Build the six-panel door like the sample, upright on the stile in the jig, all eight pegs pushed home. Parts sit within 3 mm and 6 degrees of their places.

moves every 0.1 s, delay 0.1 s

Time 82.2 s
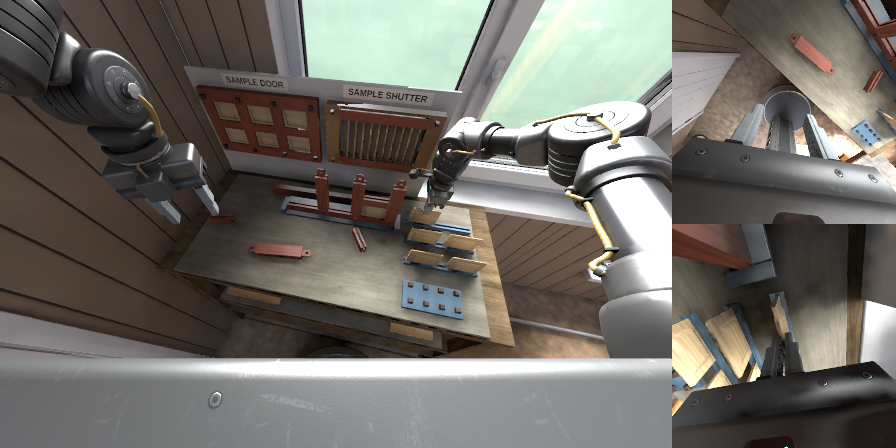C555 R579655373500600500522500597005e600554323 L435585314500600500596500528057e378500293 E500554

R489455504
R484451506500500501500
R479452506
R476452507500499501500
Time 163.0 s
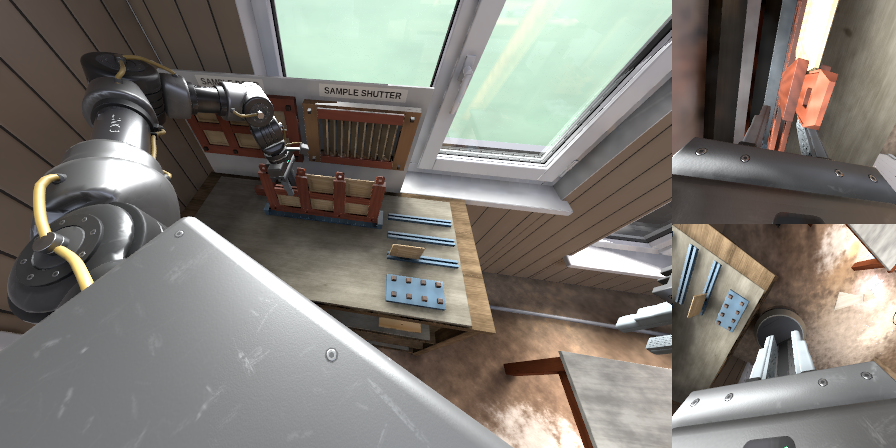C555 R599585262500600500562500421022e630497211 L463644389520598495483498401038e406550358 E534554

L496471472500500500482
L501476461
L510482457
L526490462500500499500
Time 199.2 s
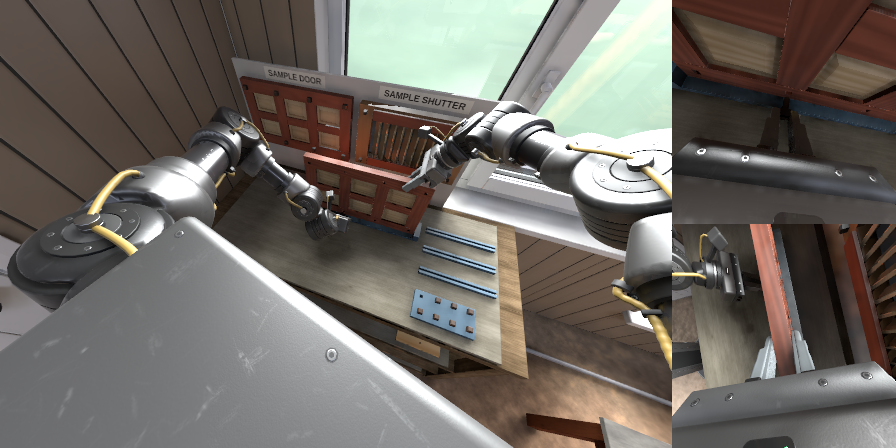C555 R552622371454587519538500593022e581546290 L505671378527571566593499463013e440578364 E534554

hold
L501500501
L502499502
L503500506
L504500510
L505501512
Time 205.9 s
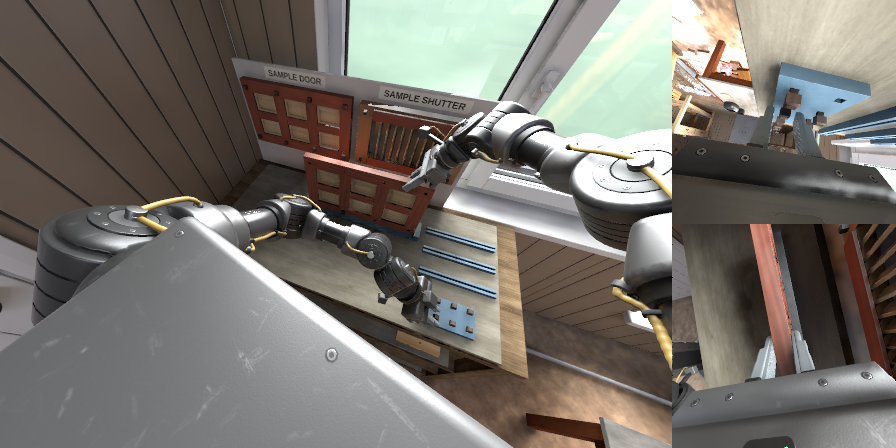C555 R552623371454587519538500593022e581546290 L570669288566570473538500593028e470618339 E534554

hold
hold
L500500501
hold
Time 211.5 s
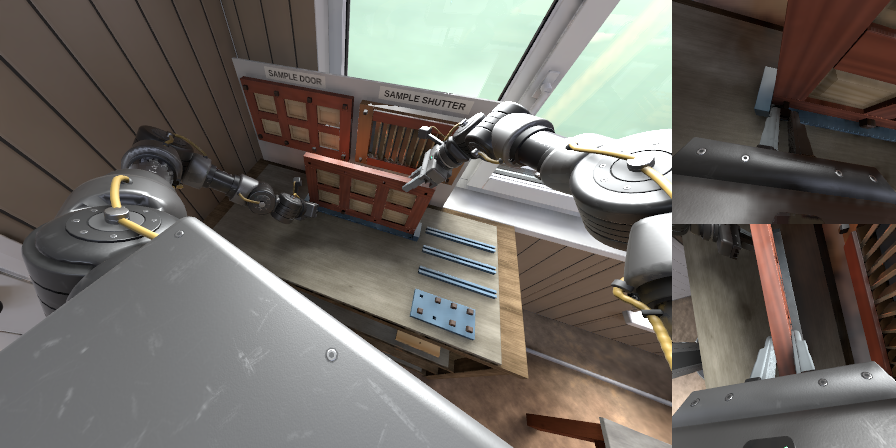C555 R553623371454587519538500593022e581546290 L478671394526571565593500463013e405581353 E534554

L505501512
hold
hold
L501501504
L501501502500500499510
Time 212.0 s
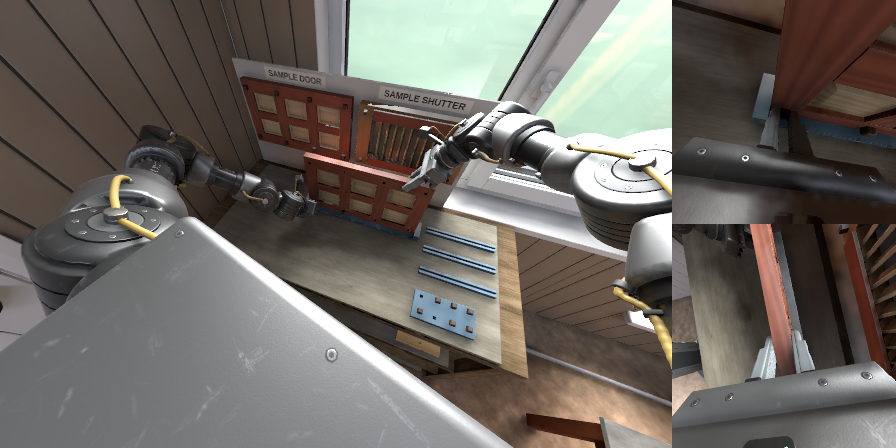C555 R552623371454587519538500593022e581546290 L478671396526571565593500463013e406581353 E534554

L501501502500500500506
hold
hold
L500499501500500500509
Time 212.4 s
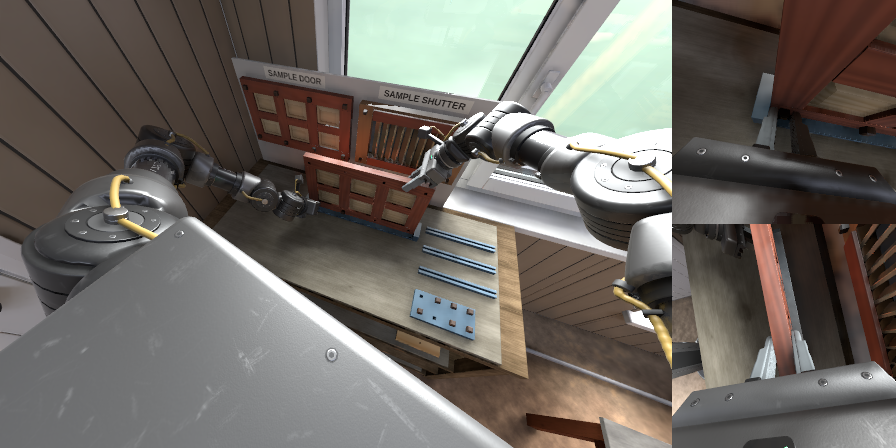C555 R552623371454587519538500593022e581546290 L478671396526571565593500463019e406581353 E534554

L499492493
L499485484500499499500
L507482473497497496500
L521484466493496492500
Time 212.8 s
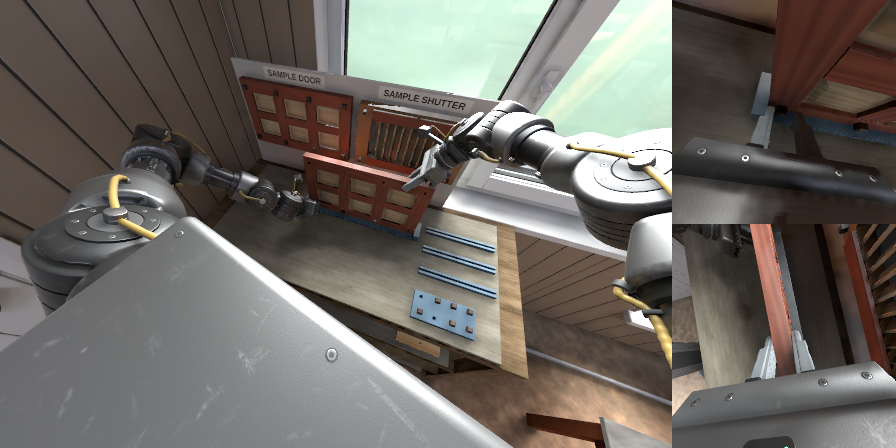C555 R552622370454587519538500593022e581546289 L478667391526571565593499464028e403579352 E534554

L529489467490495489500
L529494472488493487500
L528496474487493487500e514500507
L528497474487493488500
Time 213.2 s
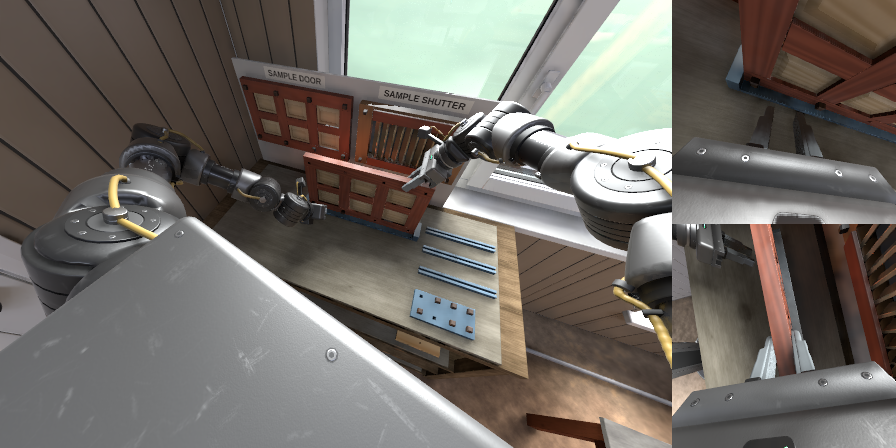C555 R552623371454587519538500593022e581546290 L489662377533575557594478473028e406579354 E534554

L529496474487492488500
L529497474486492489500
L528497475486492489500
L529497475486492489500
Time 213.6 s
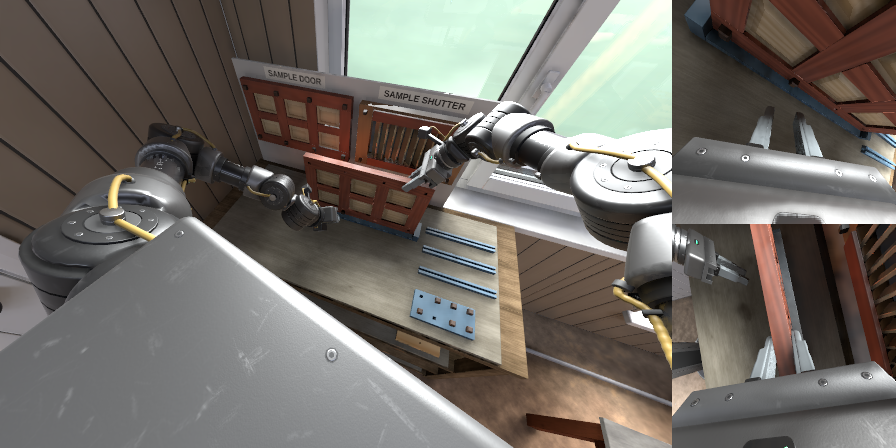C555 R552623371454587519538500593022e581546290 L499661367540578548591461487028e412581356 E534554

L529498474485492490500
L530498475485492491500e525503508
L530498475484491491500e526502508
L529498475484491491500
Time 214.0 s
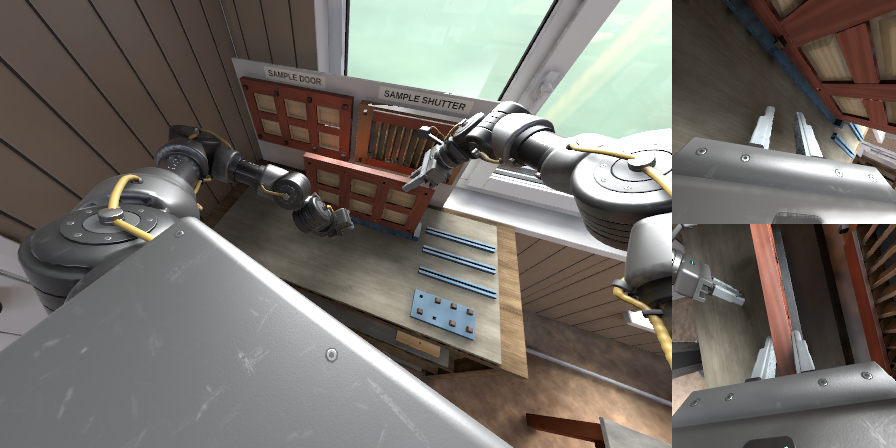C555 R552623371454587519538500593022e581546290 L513659355547581535584447510028e424583359 E534554

L529498475484492492500
L529498475484492493500
L530498475484492493500
L530499475484491494500
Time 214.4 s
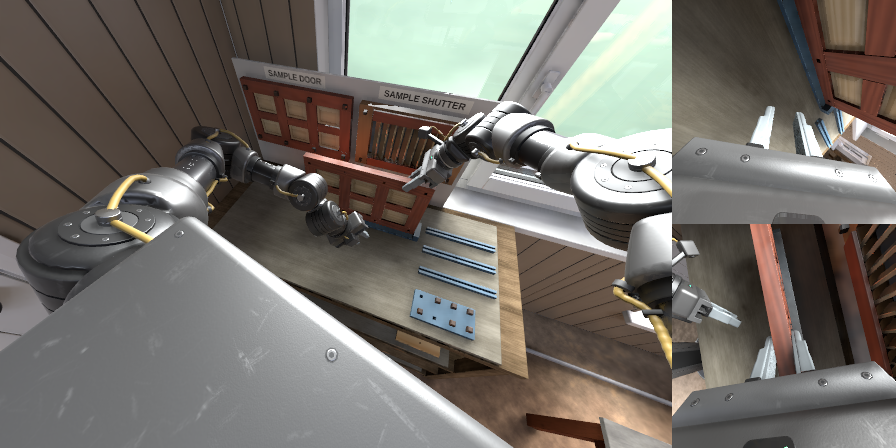C555 R552623371454587519538500593022e581546290 L524658344553582522575443533028e433586361 E534554

L530499475483491494500
L530498475483492494500e524506500
L529499476484492495500
L529499475483492496500
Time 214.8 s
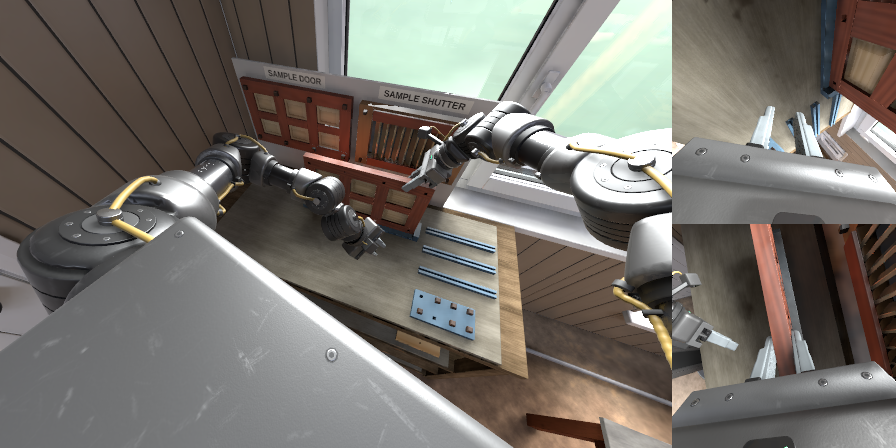C555 R552623371454587519538500593022e581546290 L535657334557581511566446552028e441589361 E534554

L529500475482492496500
L529499476483492496500
L529500475483492497500
L530500475482492498500
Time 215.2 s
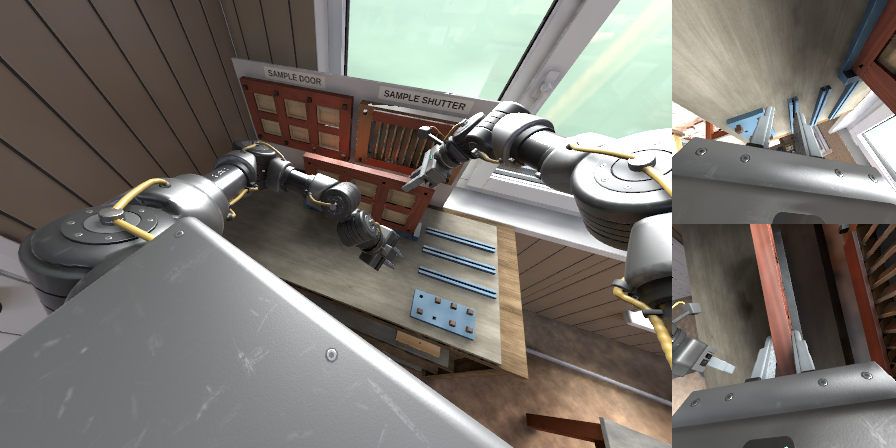C555 R552623371454587519538500593022e581546290 L547657323561579498556458572028e451593359 E534554

L530501475482492499500e524510493
L529501476482493499500e523510492
L529501476482493499500e522512490
L529502476483493500500
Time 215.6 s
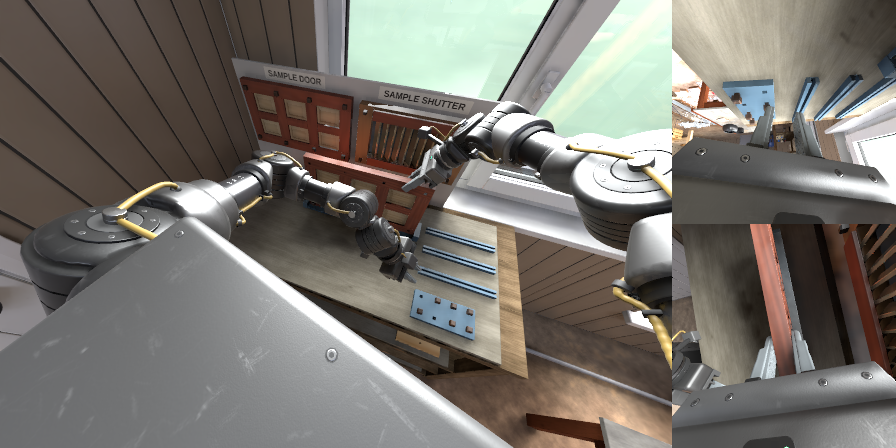C555 R552623371454587519538500593022e581546290 L559657312564576485546478586028e461598356 E534554

L528504477485494500500
L527507478488496500500
L522510483493498500500
L515511489497499500500
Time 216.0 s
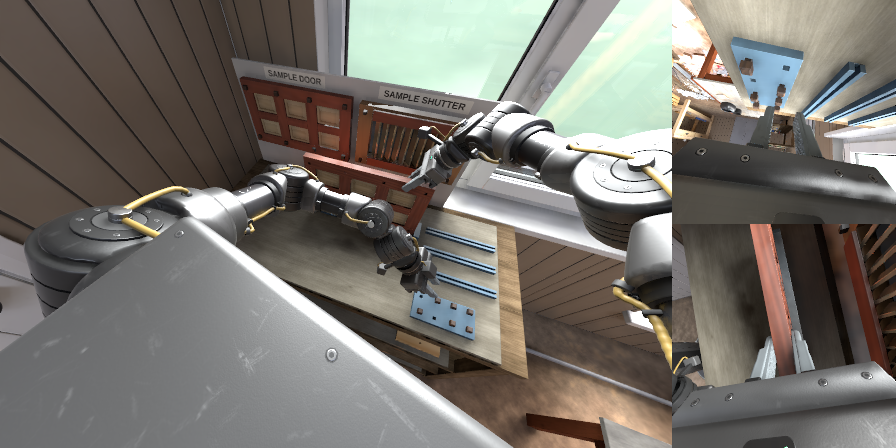C555 R552623371454587519538500593022e581546290 L571658302565571474539498592028e470604350 E534554

L508507495
L502503499
hold
hold
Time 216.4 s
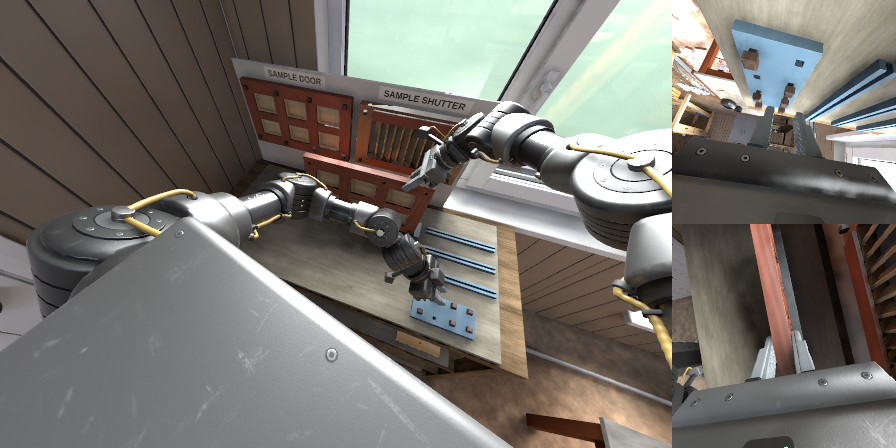C555 R552623371454587519538500593022e581546290 L575661299565571473538500592028e474607347 E534554

L500509502
L500518502
L500521502
L500518501
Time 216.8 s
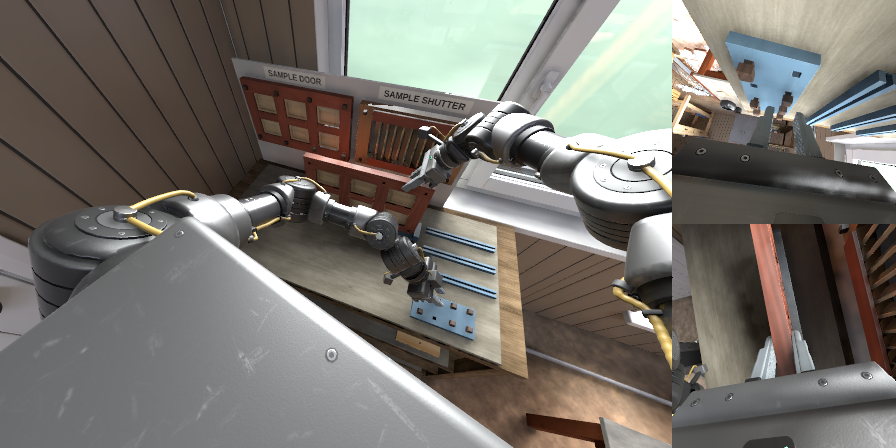C555 R552623371454587519538500593022e581546290 L575666299565571473538500592028e473609346 E534554

L500511501
L500504501500499500500
hold
L501501501500500500472
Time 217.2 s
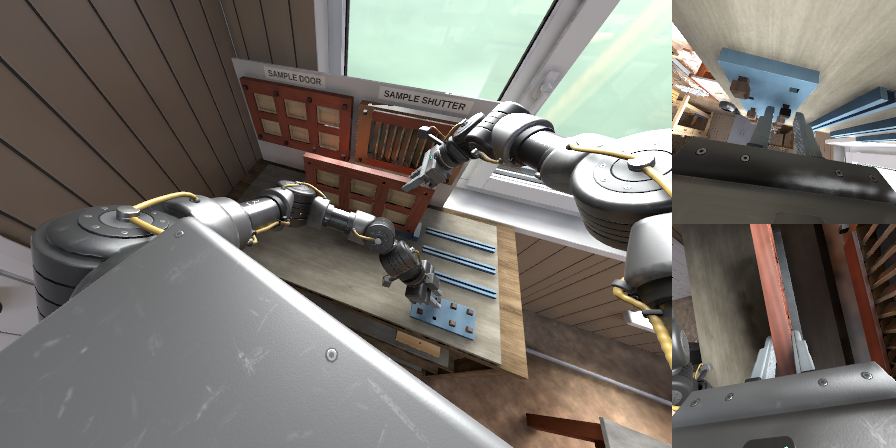C555 R552623371454587519538500593022e581546290 L575669299566571473538500593028e472611344 E534554

hold
hold
hold
hold
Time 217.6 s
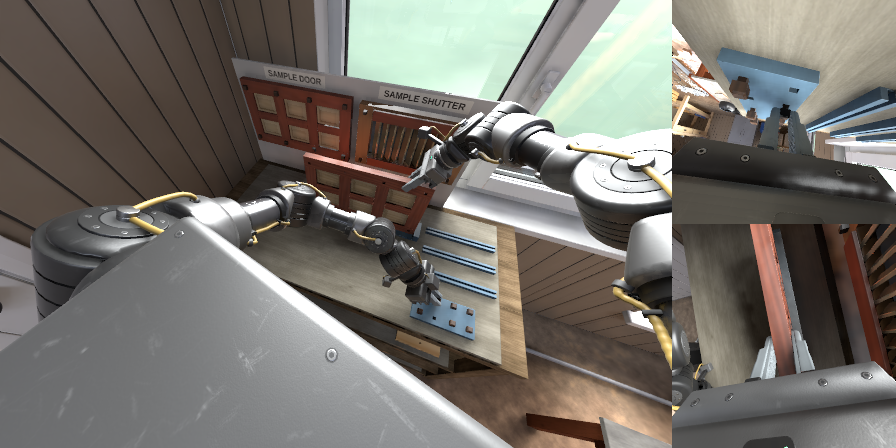C555 R552623371454587519538500593022e581546290 L575669299566571473538500593013e472611344 E534554

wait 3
L500488501e502491507
L498477502501501500500
L493478508507503502500
L488486512513505504500
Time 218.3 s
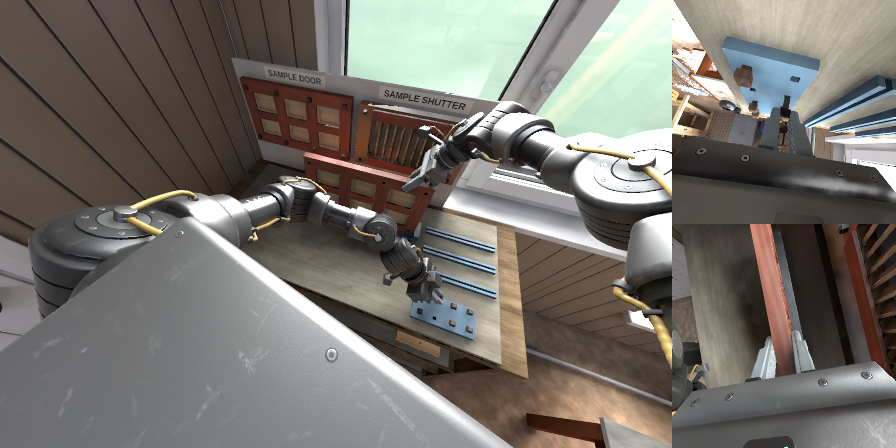C555 R552623371454587519538500593022e581546290 L575664300566571474538499592013e473608346 E534554

L485493516516507505500
L484499517516508505500
L484503518516508505500
L484504519517508505500
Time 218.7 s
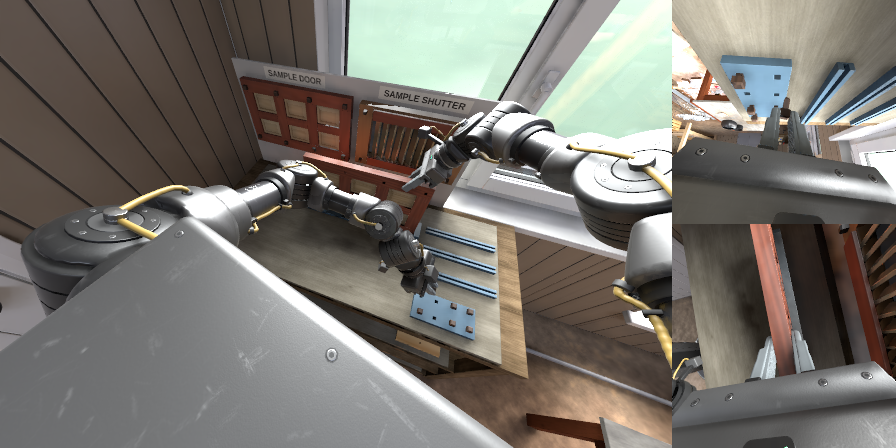C555 R552623371454587519538500593022e581546290 L569661305559579484547483587013e474600351 E534554

L484504519517509506500
L484504520516509506500
L484505520516509506500e506484506
L485505520516509506500
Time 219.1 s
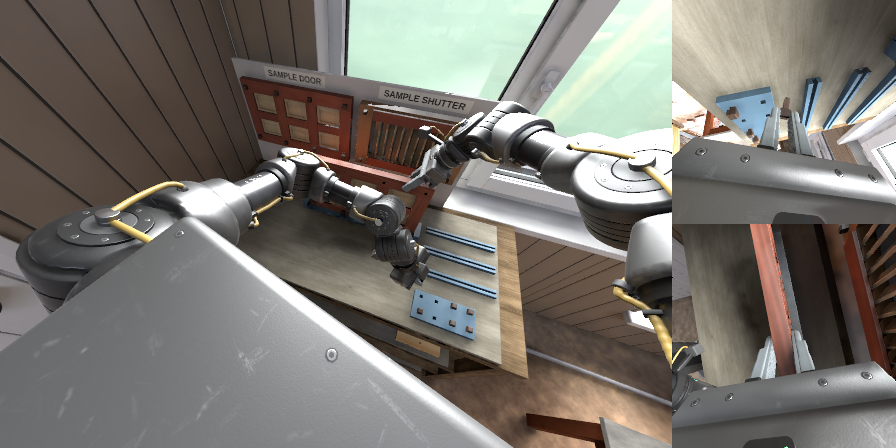C555 R552623371454587519538500593022e581546290 L562662313552585497559467574013e476594354 E534554

L486504521516509506500
L485504521515509506500
L485504521515510506500
L486504521515510506500
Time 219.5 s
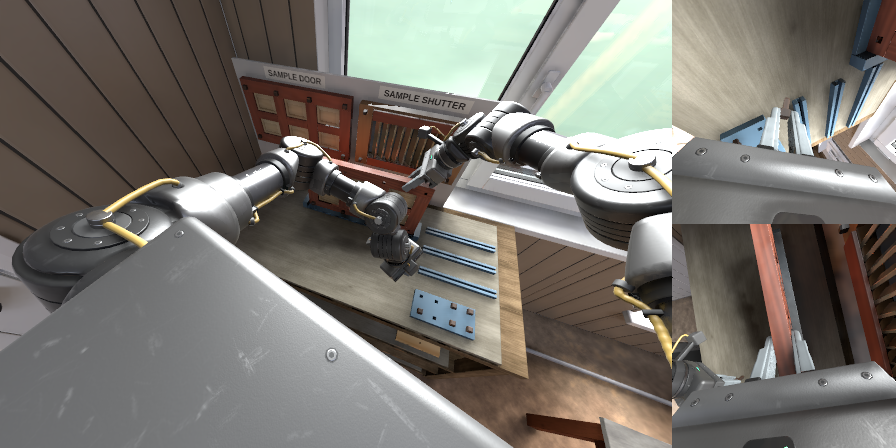C555 R552622371454587519538500593022e581546290 L555664322545588512572456554013e478588356 E534554

L486504522515510507500
L486504521515510507500
L487504522515510507500
L487504522514510508500e506490501
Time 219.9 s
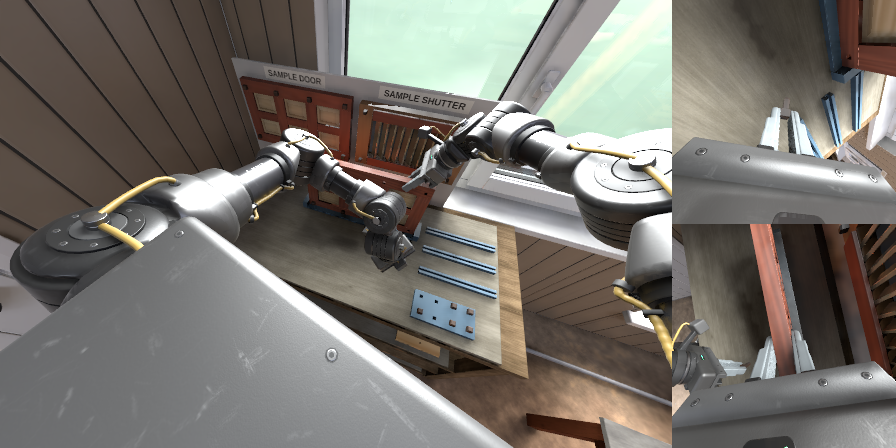C555 R552622371454587519538500593022e581546290 L549665330540588523582454535013e479585357 E534554

L488503522514510508500e507490501
L488503522514510508500e505492501
L488504521514510508500e504495501
L488503522514510508500e504495500
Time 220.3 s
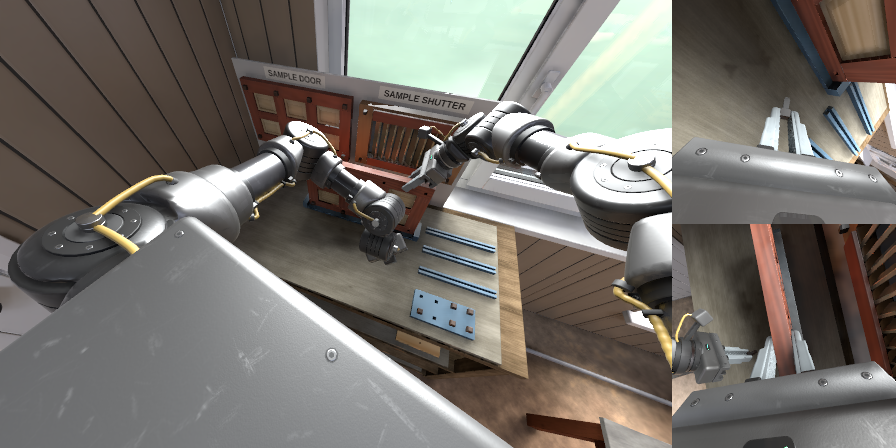C555 R552623371454587519538500593022e581546290 L544666339535586536590458512013e480582358 E534554

L489503522514510508500
L489503522513510509500
L489504522513510509500
L490504523513510510500
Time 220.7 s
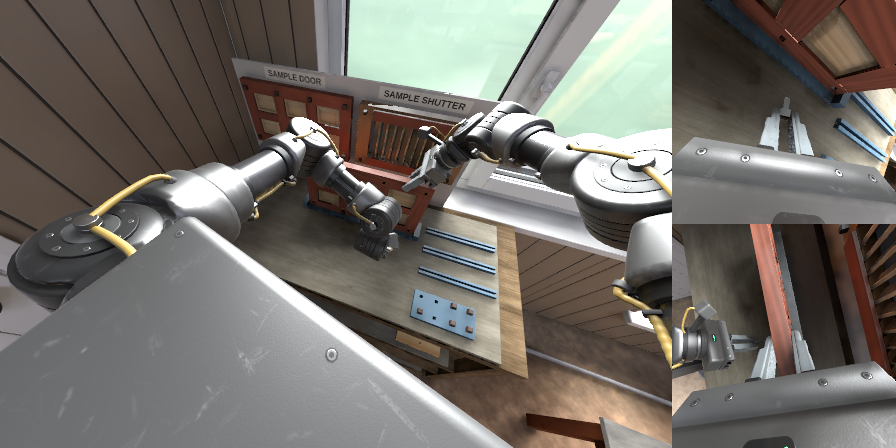C555 R552623371454587519538500593022e581546290 L539667348532582548595469491013e482580358 E534554

L490504523513510510500
L491504523513510510500
L492506522512509509500
L494506522510508508500
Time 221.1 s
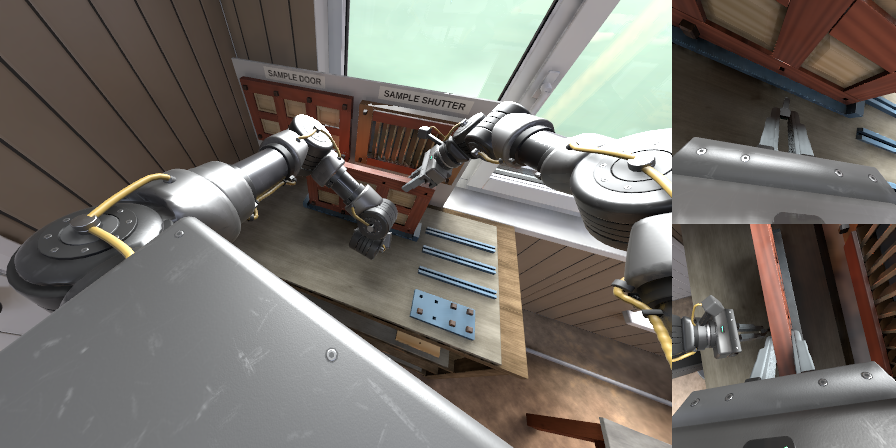C555 R552623371454587519538500593022e581546290 L535669357529576559595486472013e483579358 E534554

L497506520507506506500
L499505518505504505500
L500503511
L501502505501500501500
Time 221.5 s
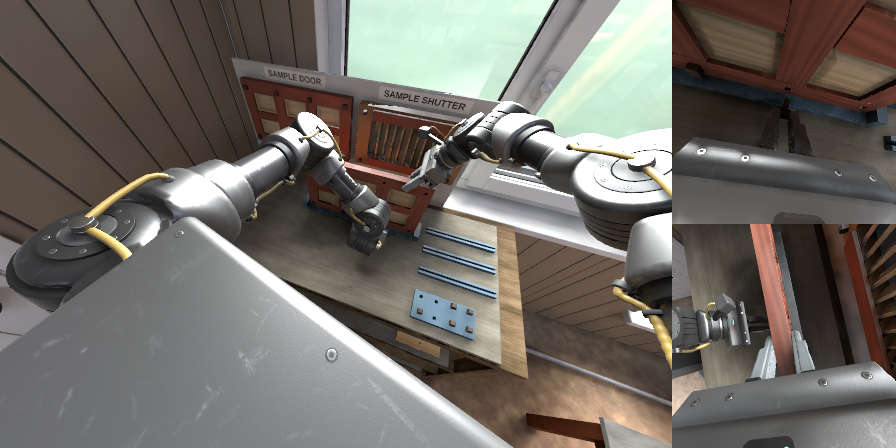C555 R552623371454587519538500593022e581546290 L533671365527571565593498463013e483577358 E534554

hold
hold
L500500501
L500500503
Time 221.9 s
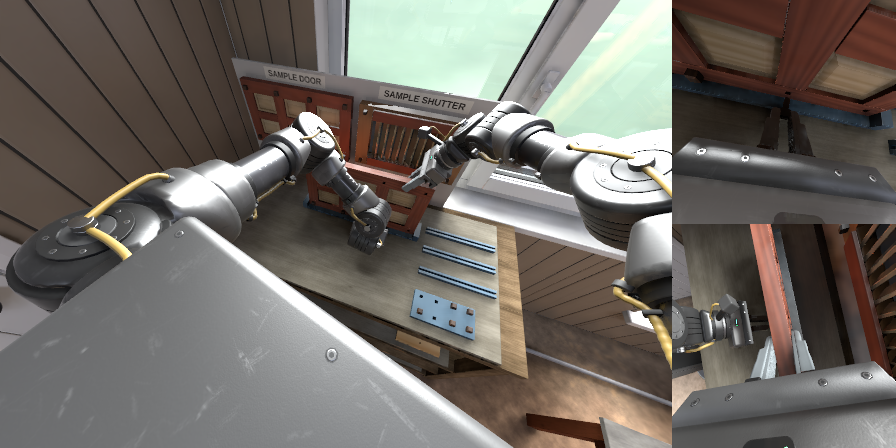C555 R552623371454587519538500593022e581546290 L534671366527571566593500463013e484577358 E534554

L502500507
L504501510
L505501512e496499501
L505500512e492501502
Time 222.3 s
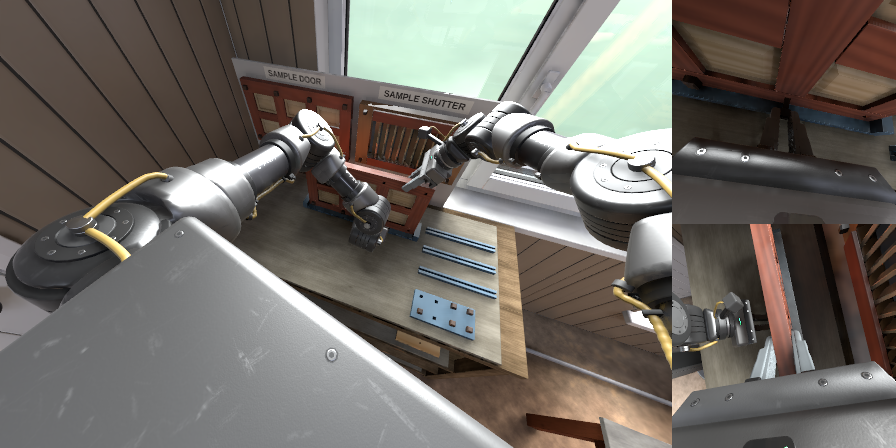C555 R552623371454587519538500593022e581546290 L535671369527571565593500463013e483576358 E534554

L505500514e492501502
L505501514e493501502
L504501510
hold
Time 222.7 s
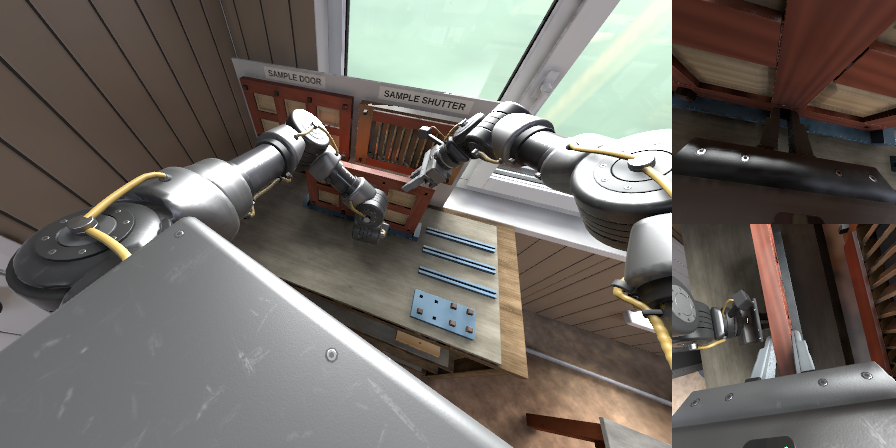C555 R552623371454587519538500593022e581546290 L536671372527571565593500463013e481577359 E534554

hold
hold
L501501504
L500501502501500500510
L500501502501500500506
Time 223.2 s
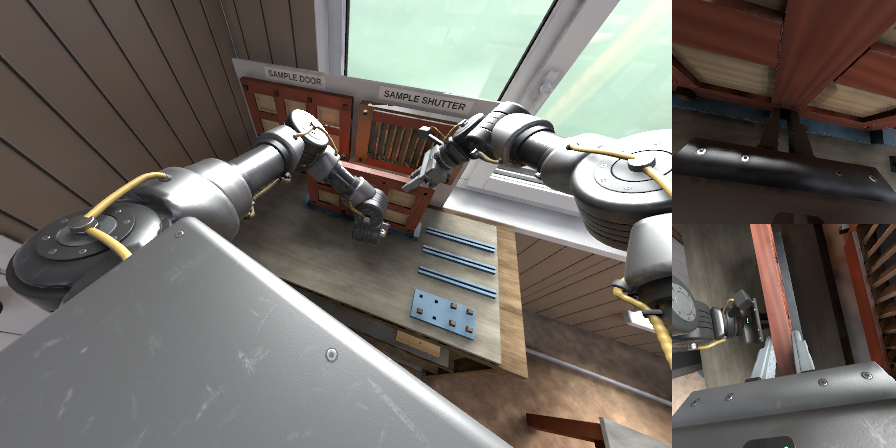C555 R552623371454587519538500593022e581546290 L536671372527571565593499463013e480577359 E534554

hold
hold
L501499500500499500509
L499492493
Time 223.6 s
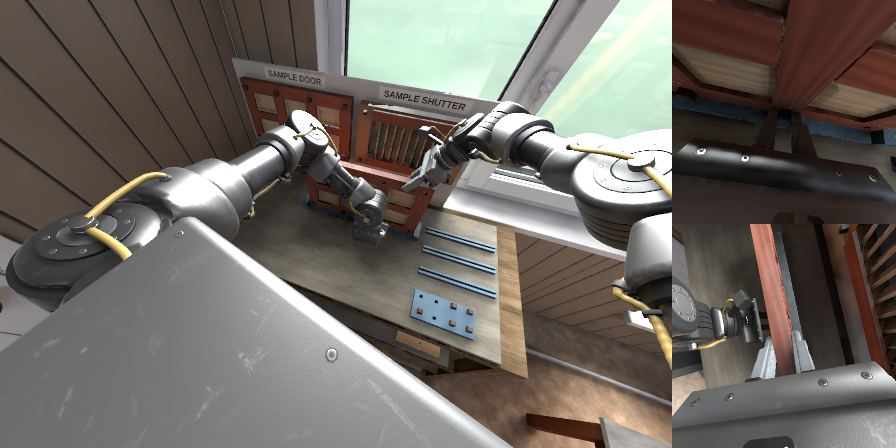C555 R552623371454587519538500593022e581546290 L536671372526571566593500463019e480577359 E534554

L497486484498499499500
L502488478495496495500
L510494476491493491500
L515501476489491490500
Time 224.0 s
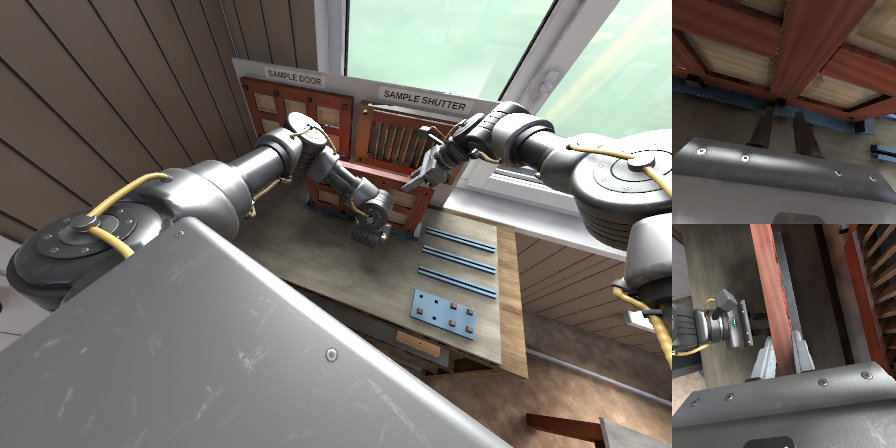C555 R552623371454587519538500593022e581546290 L536666365527573563594494467028e479578359 E534554

L517503477488490489500
L518505477487489489500e506508495
L518505477487490490500
L518504478487490491500
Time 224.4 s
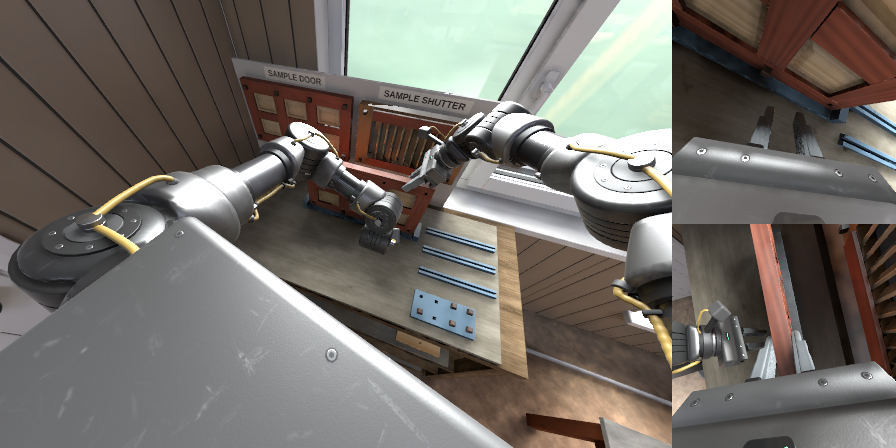C555 R552623371454587519538500593022e581546290 L544667354531579553595472486028e481583357 E534554

L517504478487490491500
L518504477486490490500
L519504477486490491500
L519504477486490492500
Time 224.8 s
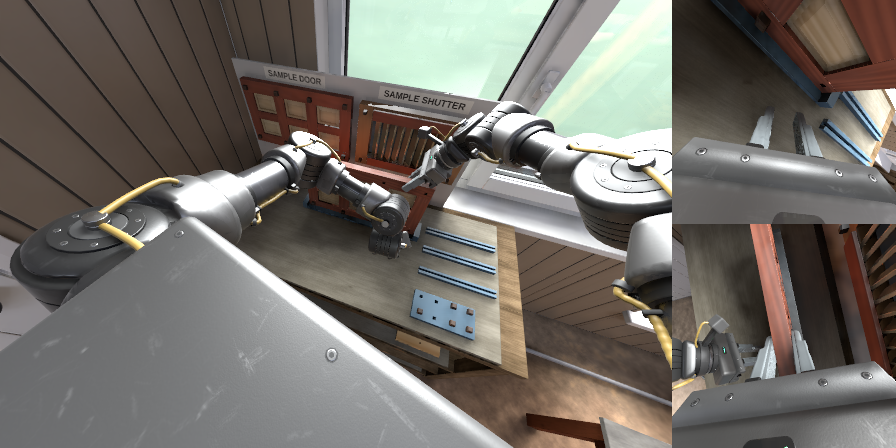C555 R552623371454587519538500593022e581546290 L550668345534584543592461504028e482586355 E534554

L520503476486490492500
L519502476486490492500
L520501476485490492500e504508494
L520501476485490492500e504508494
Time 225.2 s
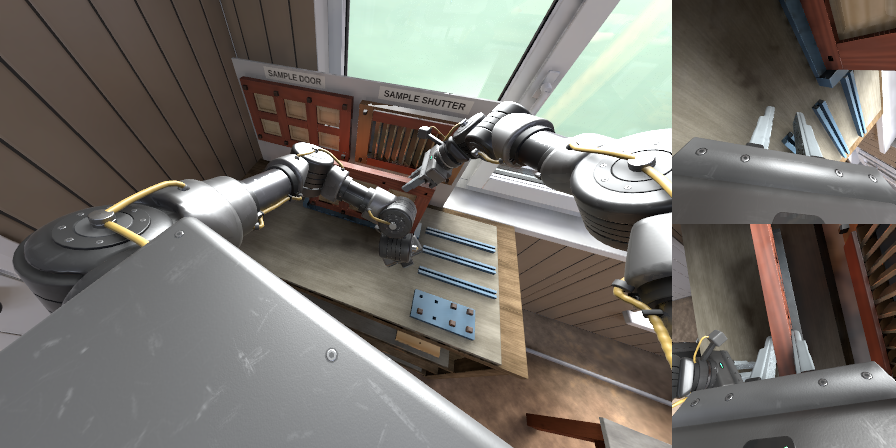C555 R552623371454587519538500593022e581546290 L558669335538587531585454526028e484591352 E534554

L520500476485490492500
L520499476485490493500
L521498476485490493500
L521497475484491494500
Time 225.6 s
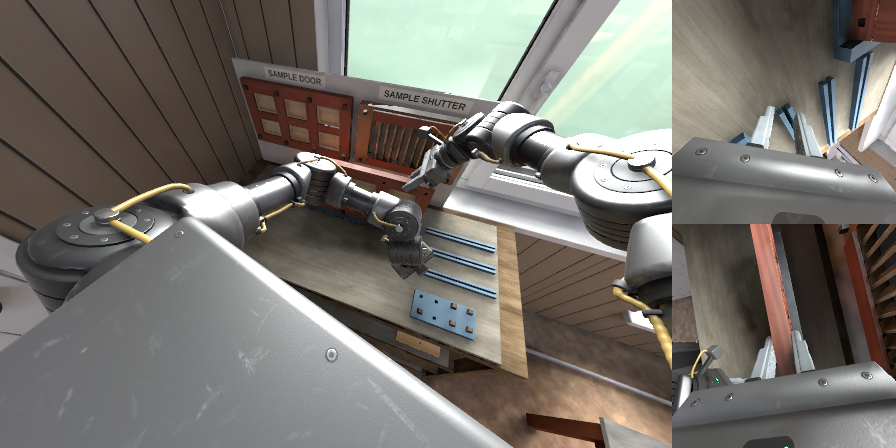C555 R552623371454587519538500593022e581546290 L566669324544588518574453549028e485595349 E534554

L521497475484491494500
L521496476484491494500
L522495476484491494500
L522494476484491494500
